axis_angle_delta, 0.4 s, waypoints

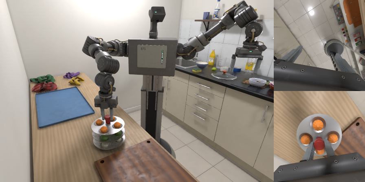R 637 -181 165, 0 0 -100, -10 100 0, 33. L 388 528 390, 0 0 -100, 0 -100 0, 110. Base. Camera 1352 101 643, -91 -16 -39, -17 99 0

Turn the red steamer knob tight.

right position: -0.1 -0.2 0.1; rotation: 0.01 0.02 -1.00 23.9; gripper: 2.8
left position: 0.0 -0.1 0.0
base: 0.0 0.0 0.0
